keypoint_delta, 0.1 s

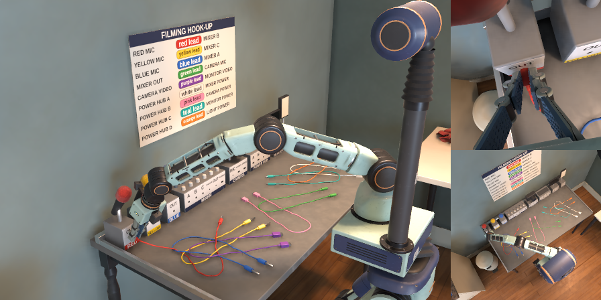R -326 842 1297, -41 86 31, 61 0 80, 13. Base. Camera 899, -1 39 92, 100 3 0

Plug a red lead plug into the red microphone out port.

R502500500505498512490498492 B500500500
